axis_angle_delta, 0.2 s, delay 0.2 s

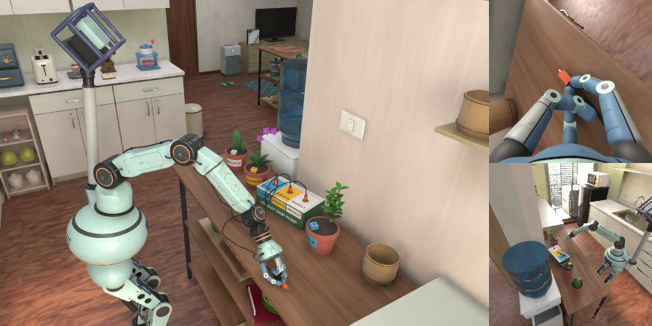R 399 -638 14, 6 -72 -69, -6 69 -72, 16, tips 0 28 101, 9 3 144, -9 4 145. Base. Camera -182 -1401 1017, 42 77 -48, 88 -48 1

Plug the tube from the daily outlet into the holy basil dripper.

position: 0.7 0.1 1.8; rotation: 0.27 -0.73 -0.62 5.4; gripper: 0.1; thumb: 0.0 0.0 0.0; index: -0.8 0.0 -0.3; middle: 0.8 -0.1 -0.3
base: 0.0 0.0 0.0
